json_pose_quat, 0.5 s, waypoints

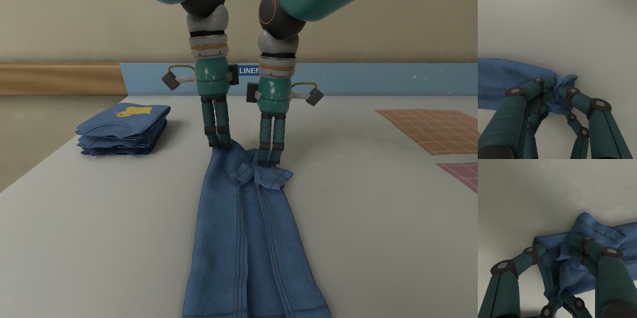R 562 -54 823, -7 5 -100, -100 1 7, 35, tips 0 -27 145, 12 26 147, -12 26 146. L 564 33 852, -7 -8 -99, 100 -1 -7, 0, tips 0 8 143, 12 -9 145, -12 -9 145. Base. Head 0 34. Camera 197 0 1057, 83 0 -56, 0 -100 0
{"right": {"position": [0.562, -0.054, 0.823], "rotation": [0.006, 0.704, -0.709, -0.040], "gripper": 0.035, "thumb": [0.000, -0.027, 0.145], "index": [0.012, 0.026, 0.147], "middle": [-0.012, 0.026, 0.146]}, "left": {"position": [0.564, 0.033, 0.852], "rotation": [0.004, 0.708, 0.704, -0.055], "gripper": 0.000, "thumb": [0.000, 0.008, 0.143], "index": [0.012, -0.009, 0.145], "middle": [-0.012, -0.009, 0.145]}, "base": [0.000, 0.000, 0.000], "head": [0.001, 0.599]}

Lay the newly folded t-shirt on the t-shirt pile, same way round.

{"right": {"position": [0.563, -0.053, 0.819], "rotation": [0.006, 0.704, -0.709, -0.039], "gripper": 0.022, "thumb": [0.000, -0.017, 0.142], "index": [0.012, 0.018, 0.145], "middle": [-0.012, 0.019, 0.144]}, "left": {"position": [0.564, 0.033, 0.851], "thumb": [0.000, 0.001, 0.140], "index": [0.012, -0.003, 0.143], "middle": [-0.012, -0.004, 0.143]}, "head": [0.001, 0.597]}
